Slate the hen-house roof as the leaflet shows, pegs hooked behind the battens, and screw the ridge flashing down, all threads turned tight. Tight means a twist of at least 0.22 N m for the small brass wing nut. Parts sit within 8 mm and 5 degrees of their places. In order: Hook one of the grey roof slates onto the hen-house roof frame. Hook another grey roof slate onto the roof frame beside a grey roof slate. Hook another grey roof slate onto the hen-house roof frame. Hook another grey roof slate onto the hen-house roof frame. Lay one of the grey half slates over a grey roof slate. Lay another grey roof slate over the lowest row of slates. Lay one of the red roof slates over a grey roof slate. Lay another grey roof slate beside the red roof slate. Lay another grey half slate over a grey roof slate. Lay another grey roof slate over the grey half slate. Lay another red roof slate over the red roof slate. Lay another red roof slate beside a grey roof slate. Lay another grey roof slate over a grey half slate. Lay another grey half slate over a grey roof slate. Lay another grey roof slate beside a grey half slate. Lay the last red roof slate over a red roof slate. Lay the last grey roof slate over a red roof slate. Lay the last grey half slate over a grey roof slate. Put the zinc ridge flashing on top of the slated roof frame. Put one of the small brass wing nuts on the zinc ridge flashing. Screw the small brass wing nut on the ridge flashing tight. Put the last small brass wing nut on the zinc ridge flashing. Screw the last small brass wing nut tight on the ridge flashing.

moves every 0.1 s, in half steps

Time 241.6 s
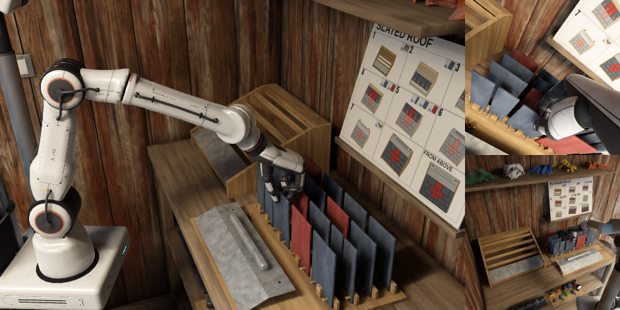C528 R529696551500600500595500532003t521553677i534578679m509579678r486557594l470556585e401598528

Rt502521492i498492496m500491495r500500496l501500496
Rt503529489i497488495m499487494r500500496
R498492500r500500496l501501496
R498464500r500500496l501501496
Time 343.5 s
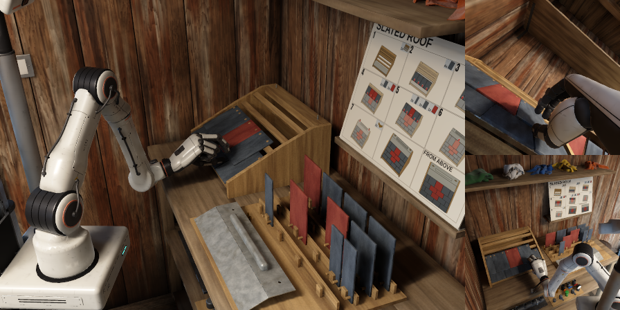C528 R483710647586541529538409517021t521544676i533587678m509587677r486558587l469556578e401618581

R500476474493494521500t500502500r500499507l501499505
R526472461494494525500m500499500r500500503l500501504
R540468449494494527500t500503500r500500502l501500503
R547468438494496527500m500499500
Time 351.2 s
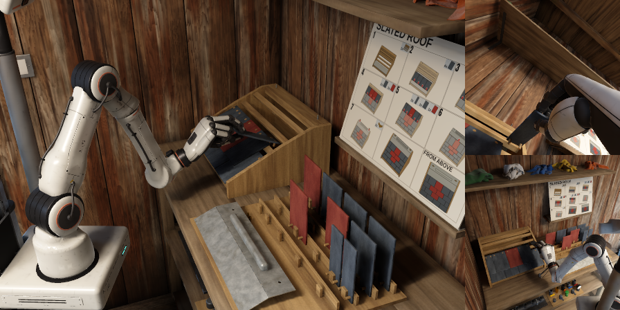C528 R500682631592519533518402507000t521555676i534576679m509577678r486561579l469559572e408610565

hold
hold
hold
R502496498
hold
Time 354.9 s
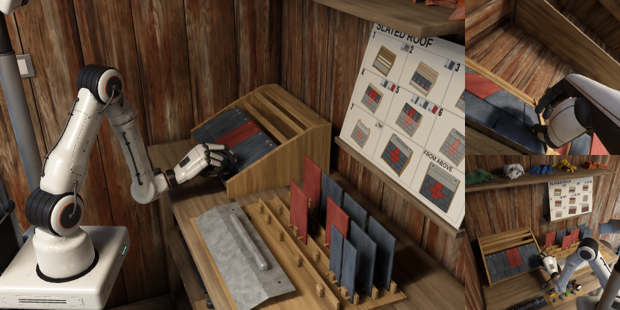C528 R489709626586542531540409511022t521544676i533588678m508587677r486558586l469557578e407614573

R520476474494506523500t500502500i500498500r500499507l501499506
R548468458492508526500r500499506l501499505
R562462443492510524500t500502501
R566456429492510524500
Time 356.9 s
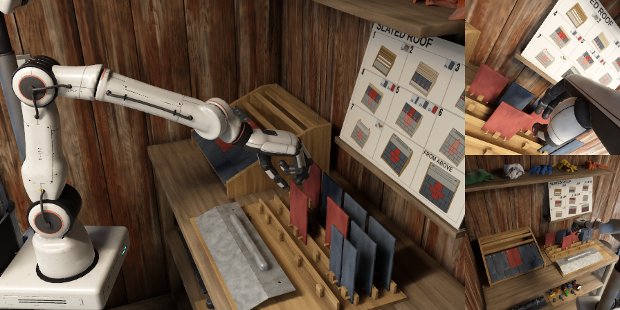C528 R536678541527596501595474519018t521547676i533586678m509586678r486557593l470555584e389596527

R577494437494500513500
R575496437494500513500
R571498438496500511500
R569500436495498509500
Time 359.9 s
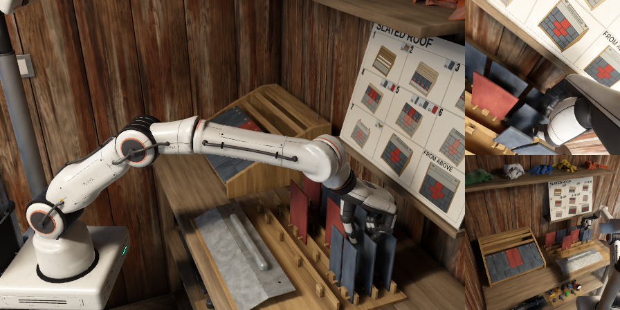C528 R575696501500600500595500532018t521547676i533586678m509586678r486557593l470555584e445628510

hold
hold
Rt500504500i500496500m500495500
hold
Rt500504500i500496500m500495500
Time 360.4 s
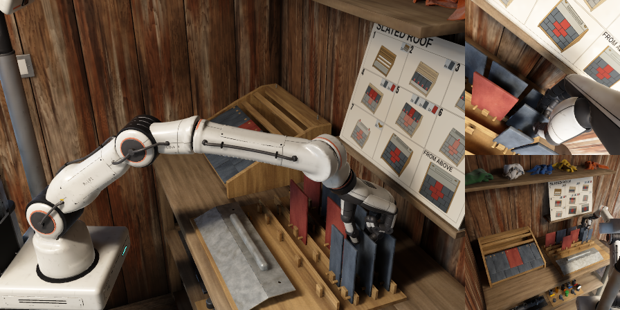C528 R575696501500600500595500532011t521550676i533583678m509582678r486557593l470555584e445628510

Rt500504500i500496500m500495500
Rt500504500i500496500m500495500
Rt500504500i500495500m500495500
Rt500499500i500495500m500499500
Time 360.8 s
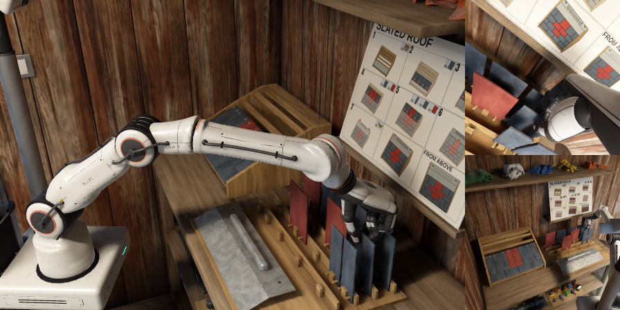C528 R575695501500600500595500532004t521553677i534578678m509578678r486557593l470555584e445628510

Ri500495500
Rt500507498i500498499m499496498
Rt502519494i499495497m499492496r500501497l500501497
Rt503528490i497491495m499488494r500500496l501501496
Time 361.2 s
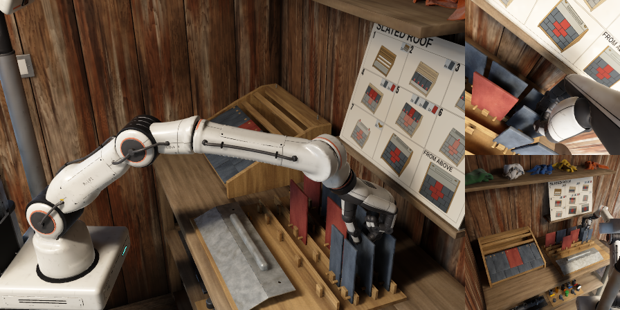C528 R575696501500600500595500532001t522554676i534577678m509577678r486558592l470556582e445628510

Rt503528489i497488495m499487493r500500496
R498480500r500500496l501501496
R498450500t503526490r500500496
R496414499499500496500r500501496l500501497
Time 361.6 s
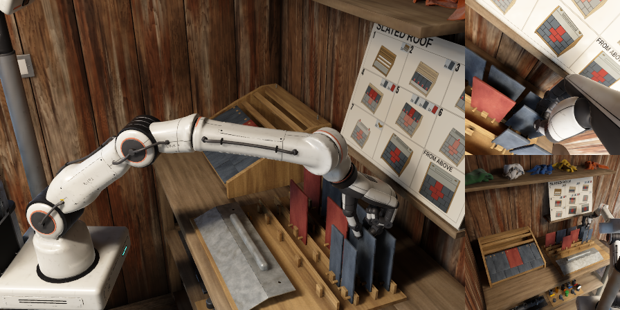C528 R575689501500600500595500532000t521555676i534576678m509576678r486557586l470557578e445628510

R493394497497498492500r499501496l500501497
R490384500494496487500
R485386505491496481500r499501496l500501497
R478390516492494477500
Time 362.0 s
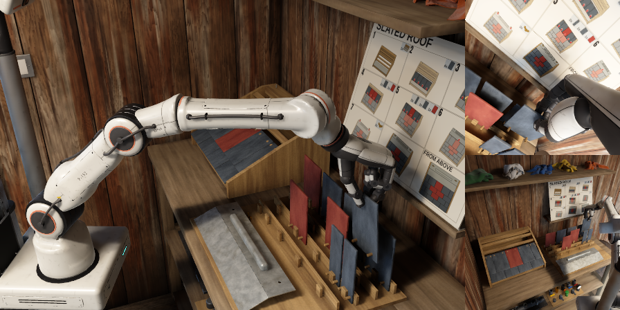C528 R574665501512599495593490535000t522555676i534577678m509576678r486559582l469559574e439621511

R472392527492494477500r500501497l500501497
R468402540493494479500r500502498
R464410554495494479500
R458422567499494480500
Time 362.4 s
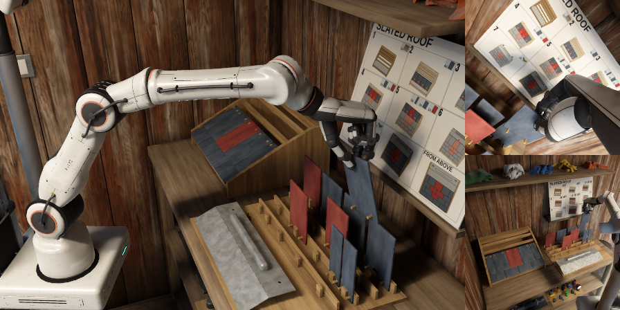C528 R568644511529595491589477540000t522555676i534577678m509577678r486560580l469559572e424609517

R454436580501494482500
R453452589503496481500
R456468594503496483500
R457480596506494487500
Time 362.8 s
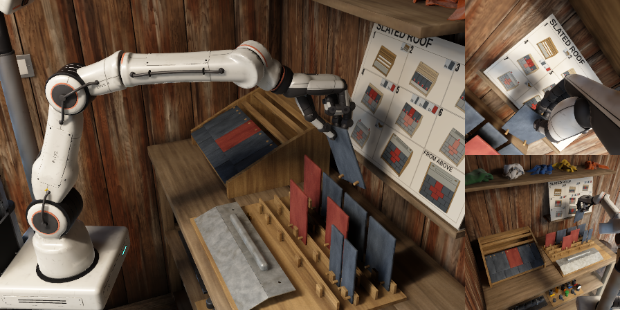C528 R559635531542591494583464543000t522555676i534577678m509577678r486560580l469559572e406600524

R457488600508494487500
R457496600510496488500
R457502600510496488500
R459506598510496488500
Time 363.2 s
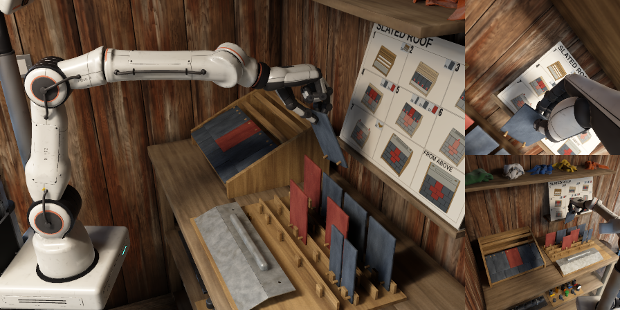C528 R551635554551586501578454542000t522555676i534577678m509577678r486560580l469559572e393596527

R457510598511496490500
R457512598511496490500
R457514598513496490500
R455514596511496490500
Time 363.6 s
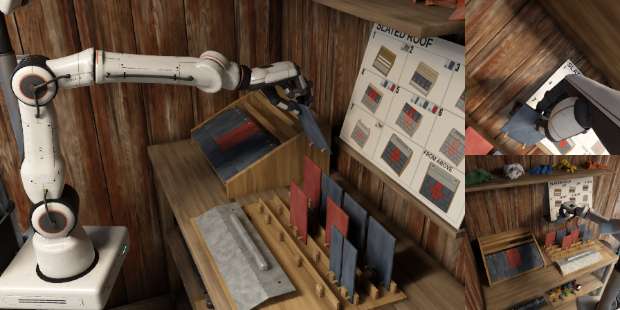C528 R543639577557582509573445540000t522555676i534577678m509577678r486560580l469559572e384595528

R455514596511494490500
R455510596510494488500
R455510598510494488500
R454506603511494490500
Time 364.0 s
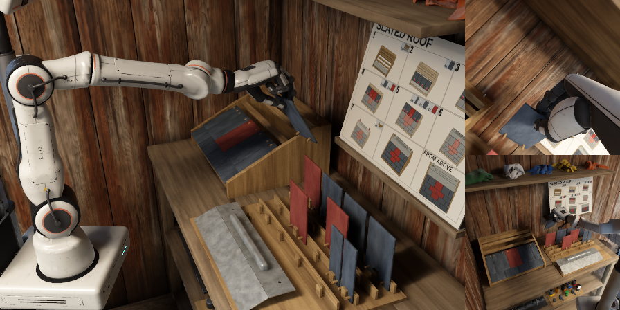C528 R534642598564575516566436538000t522556676i534577678m509577678r486560580l469559572e381595528

R454506603511494490500
R453506601510494488500
R454504603510494488500
R455506600510494488500
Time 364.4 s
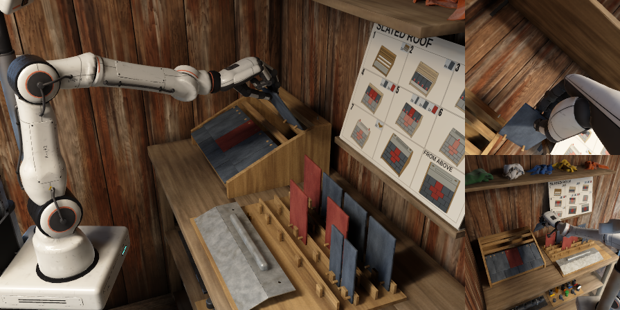C528 R524644622569569523559428536000t522556676i534577678m509577678r486560580l469559572e382595530

R459506598510494488500
R459508598511494490500
R459510598511496490500
R457512600508498489500
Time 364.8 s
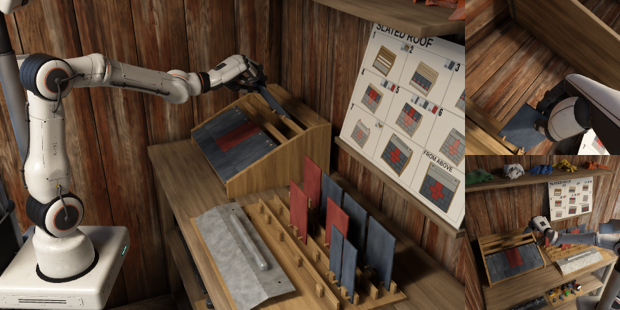C528 R516646644573561530553421532000t522556676i534577678m509577678r486560580l469559572e388596537

R457512600508498489500t502524491i497486495m499486493r500501499
R459514598508498489500
R459514596508498489500
R457514598508498487500
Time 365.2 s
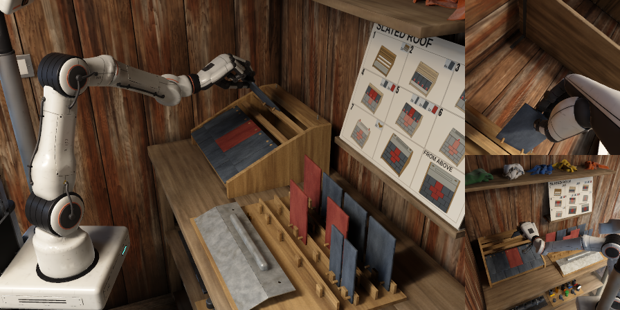C528 R508649667578553533546416528000t522556676i534577678m509577678r486561579l469559572e393600550

R457514598508500487500
R455516596508500487500
R452514595510500486500
R450514593510500486500
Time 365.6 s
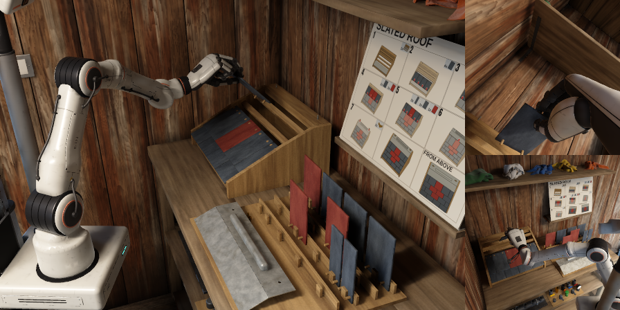C528 R498653689583544535538410522000t521556676i534577678m509577679r486561579l469559572e397607567

R448516591510500486500i496486494m499485492
R444522592510502484500
R445526588511502482500
R450536579513504482500
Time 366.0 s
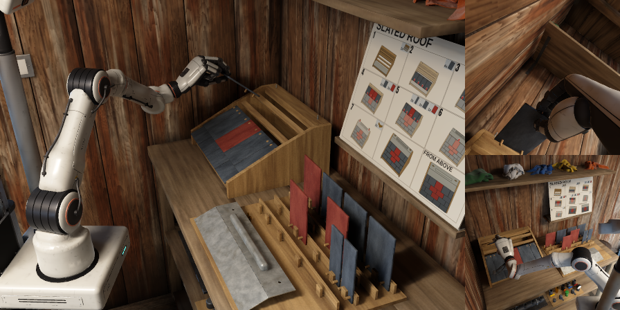C528 R487658710588532536528405515000t522556676i534577678m510577678r486561579l469559572e396620586

R464548565515508481500
R481556548513508482500
R504556524508504489500
R515540504503502493500
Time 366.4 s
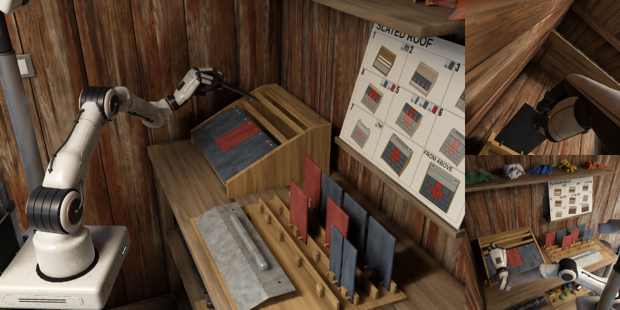C528 R484670718592521533520402507000t522556676i534577678m510577678r486561579l469559572e397639601

R512518496
R502502498
hold
Rt503524491m498484491
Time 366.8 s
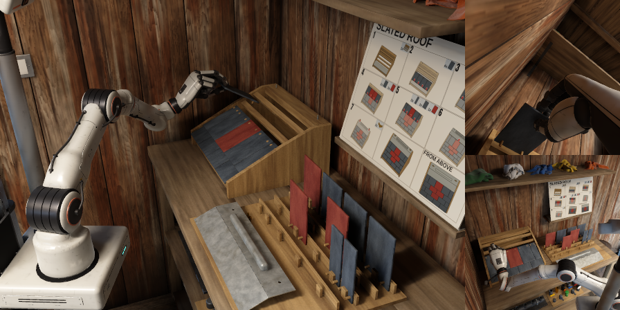C528 R485671718592520533519402507000t522556676i534577678m510577678r486561579l469559572e398642602

hold
R500496498502500498500
R501496496
hold
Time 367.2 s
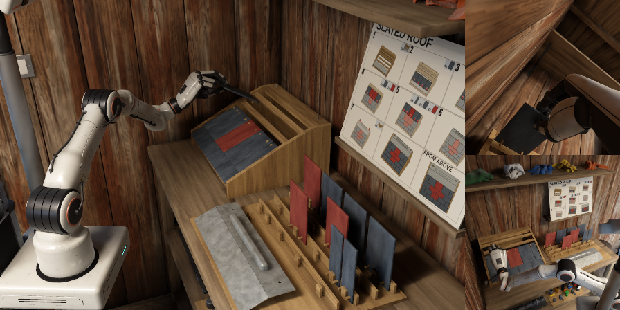C528 R486671718592519533518402506000t522556676i534577678m511577678r486561579l469559572e398642602

hold
hold
hold
R504510501
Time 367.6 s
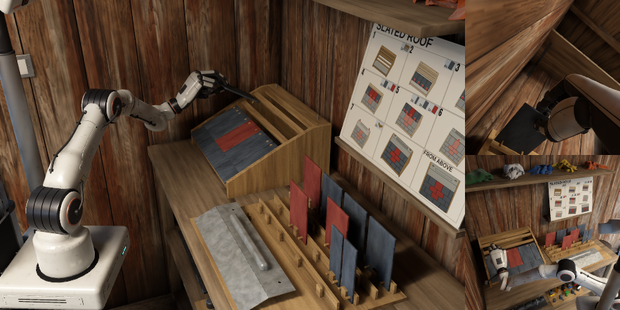C528 R486671718592519533518402506000t522556676i534577678m511577678r486561579l469559572e398642602

R511524506500502498500
R511528504
R504522501
R500514498502496500500
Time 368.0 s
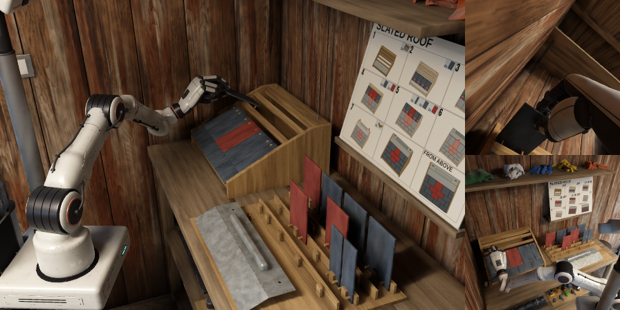C528 R488677720593519532518402507000t522556676i534577678m511577678r486561579l469559572e399647604

R500514498502494500500
R500514498500494498500
R498516498500494498500t503523492m497483491
R491520495500494502500
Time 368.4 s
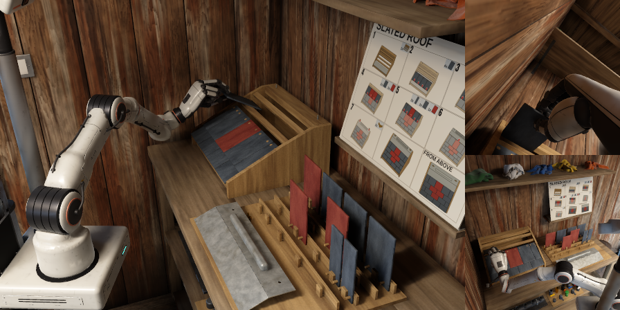C528 R487682720591519536518402507000t522555676i534577678m511576678r486561579l469559572e400647604

R483524493497496507500
R479528493496498511500
R480536491496500513500
R483540493496502513500t504526490i497488495m497486492
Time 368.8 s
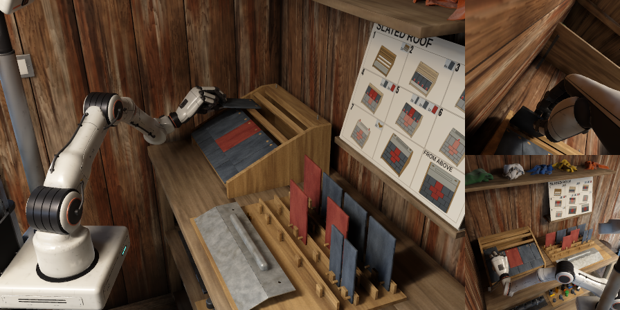C528 R483690718589528537526404511000t522553677i533575677m510575677r486561579l469559572e398645604

R487534496496502511500
R493520497497502507500
R497506496499502504500i498490496m499488494
hold
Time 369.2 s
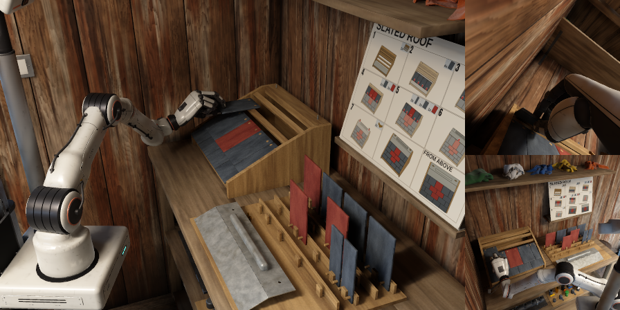C528 R482694718588532535529405512001t521552677i532574677m508574677r486561579l469559572e397646604

hold
R502510500496504511500t504521493i499493497m500491495
R504518501495506517500t501507498i500498499m500497499
R504524501496506513500t500501500i500501500m499500500
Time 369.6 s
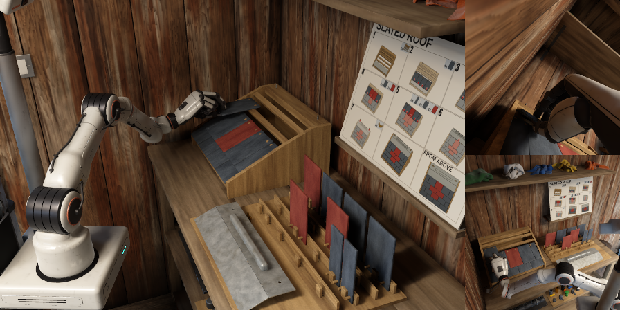C528 R482696719587538532535407513005t521548678i533574677m508575676r486561579l469559572e397646605

R502532500495504509500t500501499i500502500m499501500
R493528495t500503499i500503500m500501500
R484518490t501503498i500503500m500501499
R476518488t500499499i500505500m500504499r500499502l500499502
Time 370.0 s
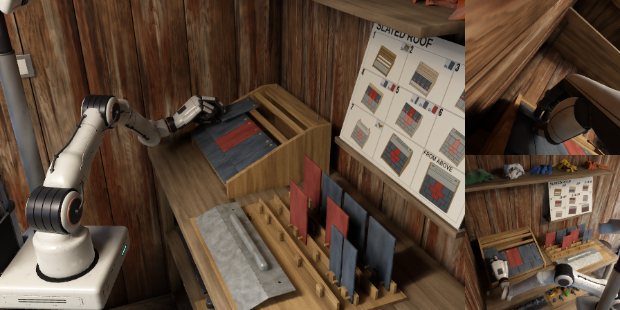C528 R480702718587540530537408514010t521549677i533580677m508582678r486561579l469559572e396648606

R469516487t500497499i500507500m501505499
R457502483t500495500i500507500m501505500r500497509l501497507
R454486479501500504500i500505501r500498506l501498504
R469476473496494511500t500499500i500501501m500501501l501498508
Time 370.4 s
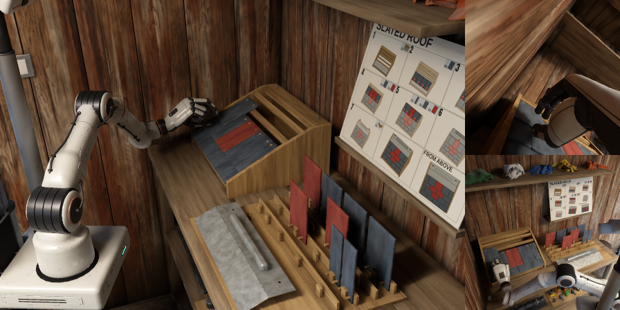C528 R471702714585542531539409514021t521545676i533587678m509587677r486558587l469556578e392643604

R490470465491486518500t500501500r500498505
R517466443491484522500t500502500l501499505
R538464423491488522500r500499504
R549466411491492520500r500500502l501500502
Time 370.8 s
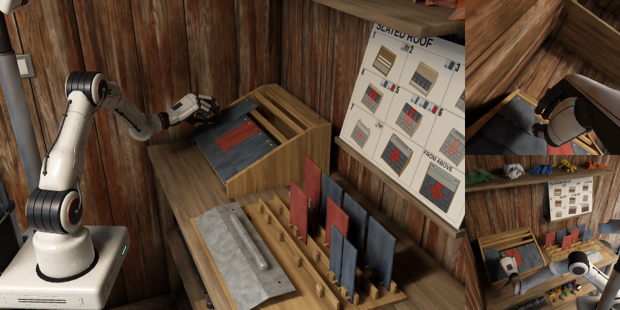C528 R476696701575556536550417525018t521547676i533586678m509586678r486556592l470555584e393624590

R550468407491494518500i501500500r500501502
R548470405493494517500
R543472402495496517500
R541474400495496517500
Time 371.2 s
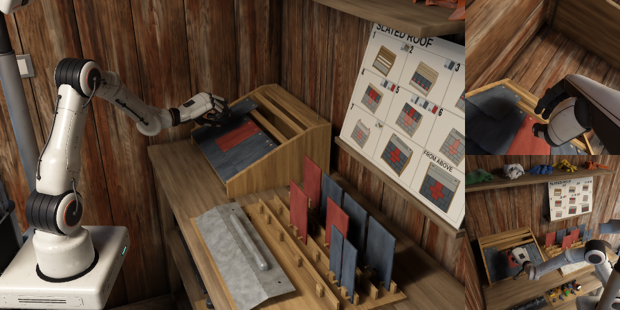C528 R485691680565567536559426531018t521547676i534586678m509586678r486557593l470555585e395609570

R539474401494496515500
R537474401494496515500
R535478401494496515500
R536478399494498515500
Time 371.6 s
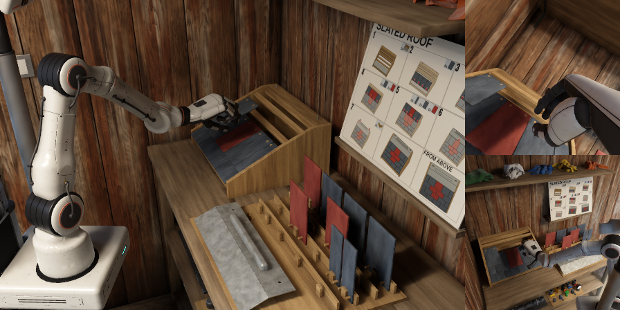C528 R493687658555575536566434536018t521547676i534586678m509586678r486557593l470555585e393600551

R537478401494500513500
R541478400494502513500
R541480400492502513500
R541482402492504513500
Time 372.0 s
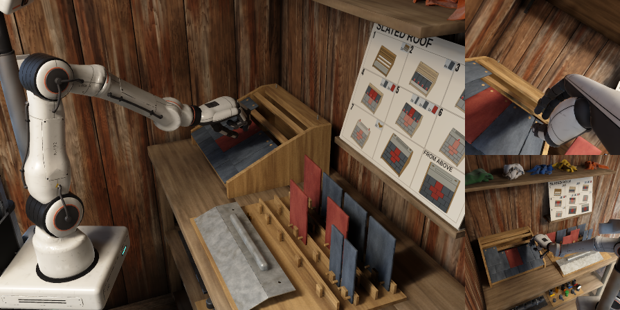C528 R501683636547582532573443539018t521547676i534586678m509586678r486557593l470555585e387596537

R543482402494506511500
R543486402494506511500
R545488402492506513500
R547488401492506513500
